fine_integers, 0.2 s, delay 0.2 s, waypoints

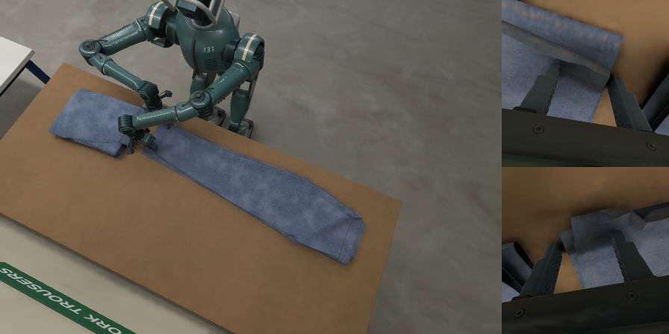R 412 -78 17, 18 7 -98, 1 100 7, 57. L 529 -77 17, -5 7 -100, -1 -100 -7, 56. Base. Camera 796 548 1181, -29 -13 -95, -41 91 0
41246,-7812,1697,191,29551,1029,5723,52873,-7652,1709,-30664,142,788,5615,0,0,0

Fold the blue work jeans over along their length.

41238,-7808,1402,402,29548,1008,5726,52867,-7645,1471,-30664,135,784,5613,0,-2,1
